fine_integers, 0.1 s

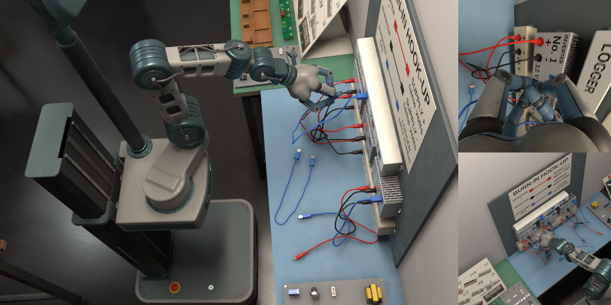R 571 220 243, 73 5 -68, 56 -62 55, 0, tips 0 -19 154, 2 0 146, 0 -13 133, -19 0 154. Base. Camera 469 -579 1377, -15 48 -87, 99 3 -16
57068,21980,24286,23521,11704,10683,0,0,-1861,15383,243,0,14601,0,-1300,13253,-1908,0,15394,0,0,0

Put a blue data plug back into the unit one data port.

60192,21412,23885,22960,10415,11922,0,0,202,14178,-1280,0,13262,0,-612,14029,1632,0,12810,1,1,3
